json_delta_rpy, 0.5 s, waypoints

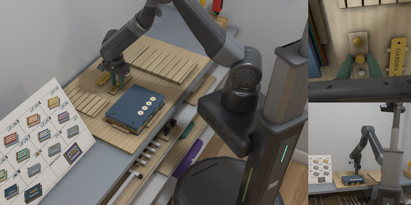R 440 361 838, -1 0 -100, 87 50 -1, 31. Base. Camera -764 841 1961, 63 -35 -69, -49 -87 -1

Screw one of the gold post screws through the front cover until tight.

{"arm": {"position": {"x": -0.2, "y": 0.2, "z": 0.2}, "rotation": {"roll": -0.1, "pitch": 0.1, "yaw": 0.0}, "grip": 0.15}, "base": {"forward": 0.0, "left": 0.1, "turn_left": 0.0}}
